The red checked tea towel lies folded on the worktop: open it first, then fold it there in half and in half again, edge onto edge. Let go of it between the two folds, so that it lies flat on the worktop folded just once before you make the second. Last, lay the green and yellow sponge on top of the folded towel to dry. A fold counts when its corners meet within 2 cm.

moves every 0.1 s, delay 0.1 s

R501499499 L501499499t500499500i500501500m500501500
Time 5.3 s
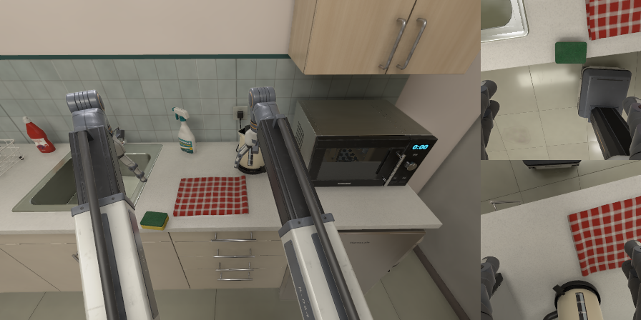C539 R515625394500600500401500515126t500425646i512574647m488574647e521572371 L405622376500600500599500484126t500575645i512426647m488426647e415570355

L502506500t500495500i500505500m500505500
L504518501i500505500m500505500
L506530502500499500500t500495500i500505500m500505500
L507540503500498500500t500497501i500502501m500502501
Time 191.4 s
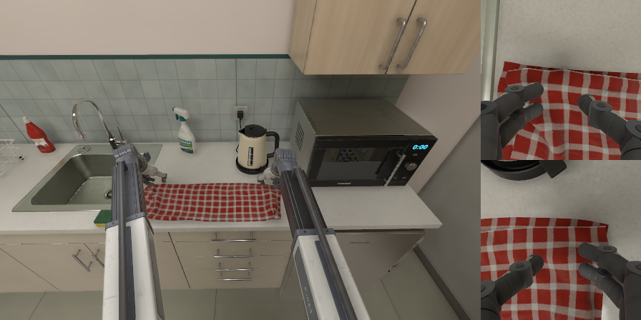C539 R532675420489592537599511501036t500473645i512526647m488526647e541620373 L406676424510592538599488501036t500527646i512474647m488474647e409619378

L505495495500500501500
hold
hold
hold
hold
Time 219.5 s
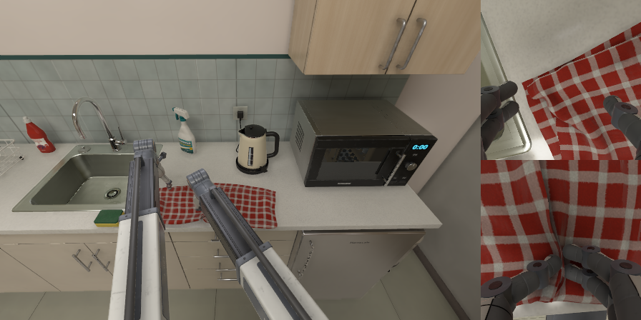C539 R468689392504598521600495502000t500492642i512510645m488509644e479628358 L410673420489596527590521462090t500554646i512447646m488447647e424614379

R501502499m500489496
hold
hold
R501501499
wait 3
R501501499501500504500 L507497500499498499500t500494500i500505500m500508500
R502500499502499509500 L515496501499496497500m500510500
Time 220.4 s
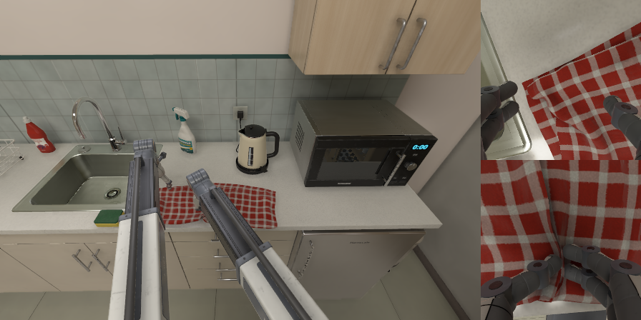C539 R468689392504598521600496502000t500492643i512510645m488509644e479628358 L410673420489596527590521462090t500554646i512447646m488447647e424614379

R503499499503498514500i500488495m500489496 L523495502498494496500i500505500m500504500
R503498499504498517500 L526495502497492495500i500505500m500504500
R503498498504499518500i500488495 L529495503497491495500i500505500
R503497498504499518500t500515493 L530495502497491495500t500498500
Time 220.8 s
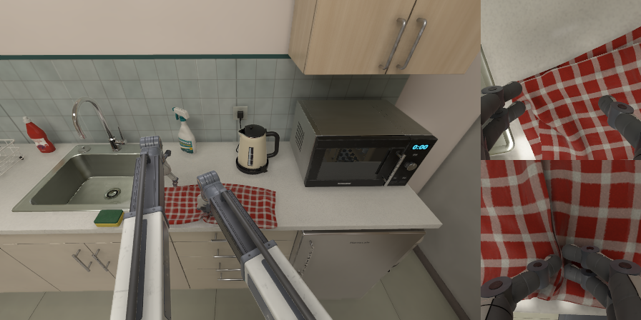C539 R468688392487596524599513504000t500492643i512509645m488509644e488628355 L418672421492597523594515469078t500549646i512453646m488454647e430613382

R503496498505498518500 L535496502497491494500t500497500
R502496499505498517500t500515492i500488495m500488495 L540496503497491494500t500496500
R502496499504499515500t500515492 L546497504497490496500t500499500i500502500m500502500
R502497499503499512500 L550499504497490497500t500495500i500506500m500506500
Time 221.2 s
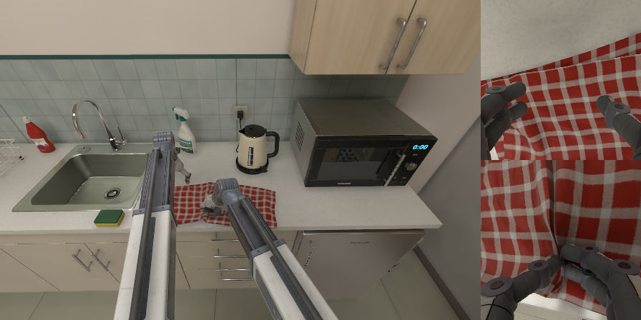C539 R468687392463588529593537507000t500493643i512508645m488509645e501631351 L432670422497598518598506482073t500546646i512456646m488456647e439611386

R502498498502499508500 L551501503497491498500t500499500i500501500m500501500
R501498499501499505500m500487495 L550502503497493499500m500499500
R500498499501500503500 L545501503497494500500
R500499499501500502500 L538501502498495500500
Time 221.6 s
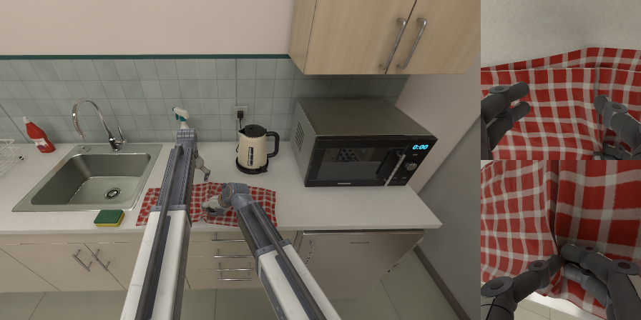C539 R468686391451582531587548510000t500492643i512508645m488509645e507634349 L453671424498599514600503495068t500544646i512459646m488459647e456611390

R501499498t500516492i500488495 L528501501498496500500i500499500
R501499498500500501500m500487494 L520500500499497500500
L511499500
hold
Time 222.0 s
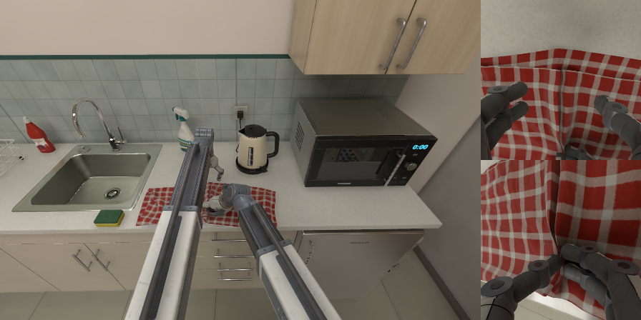C539 R468686391449580532586550510000t500492644i512508645m488509645e508634349 L466672425497599510600503501069t500544646i512458646m488458647e467612393

Ri500487494
hold
hold
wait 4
L499507497t500503500i500497500m500496500
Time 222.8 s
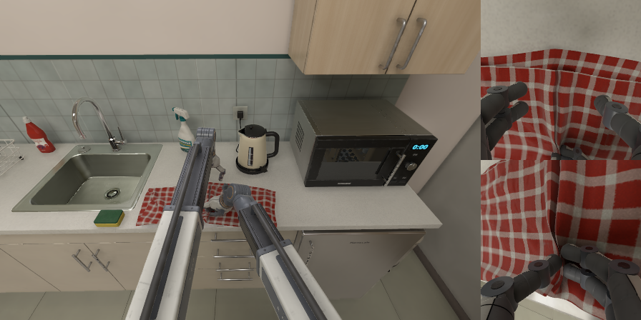C539 R468686391449580532586550510000t500492644i512508645m488509645e508634349 L467672425497599511600503501069t500544646i512457646m488458647e468612393

L499516496499500499500
L499523495i500497500
L499525494499499499500
L499524494
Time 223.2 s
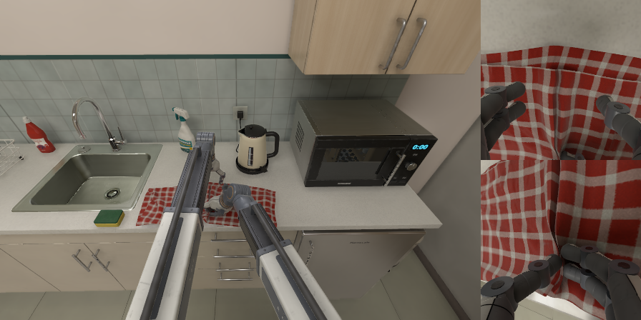C539 R468686391449580532586550510000t500492644i512508645m488509645e508634349 L466678424498600510600502501075t500547646i512455646m488454647e467617393

L500519495
L500514496
L500509497
hold
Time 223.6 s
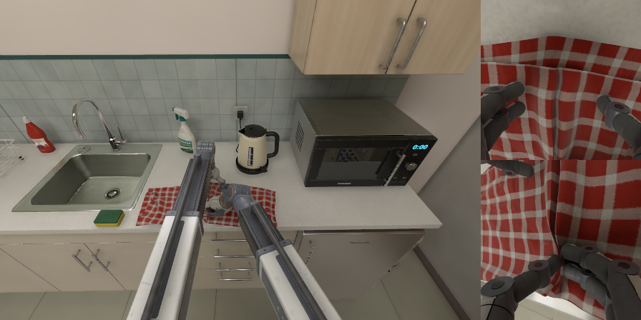C539 R468686391449580532586550510000t500492644i512508645m488509645e508634349 L466687422498600509600502502075t500547646i512454646m488454647e467624391

hold
hold
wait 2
L500500499
L500501499
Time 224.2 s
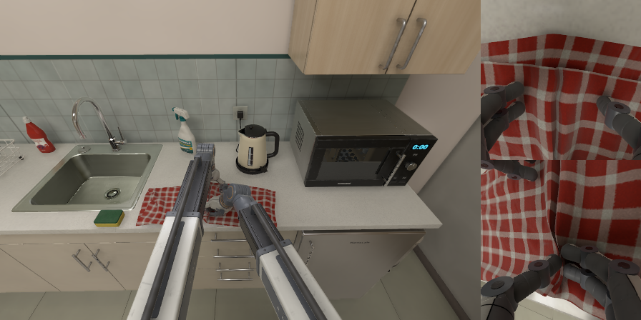C539 R468687391449580532586550510000t500492644i512508645m488509645e508634349 L466688422498600509600502502076t500547646i512454646m488454647e467625391

L500502499
L501501499
L501501499
L500501499
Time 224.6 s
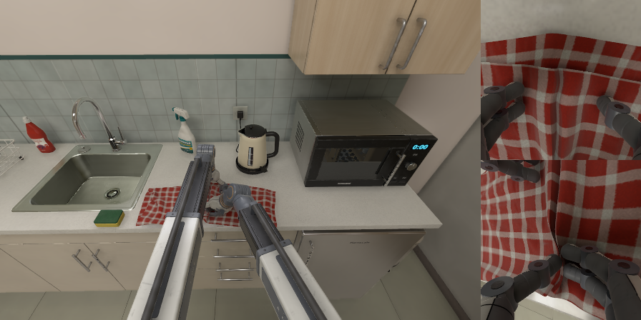C539 R468686391449580532586550510000t500492644i512508645m488509645e508634349 L466690422498600509600502502076t500547646i512454646m488454647e467626391

L500502499
L500502499499500499500t500500499
hold
Lm500501500
Lt500501500
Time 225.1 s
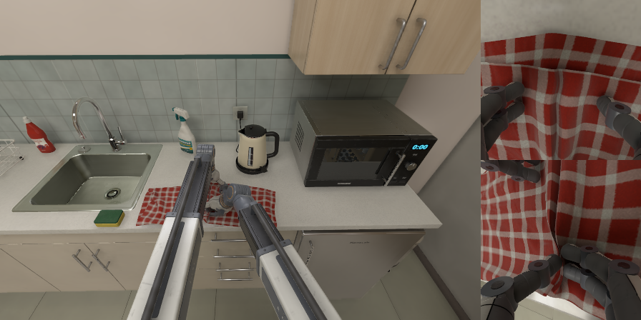C539 R468687391449580532586550510000t500492644i512508645m488509645e508635349 L466690422498600508600501502076t500547645i512454646m488454646e466627392

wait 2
L501502499500500501500
Lt500497500i500503500m500503500
Lt500492500i500507500m500507500
Lt500483499i500514499m500514499
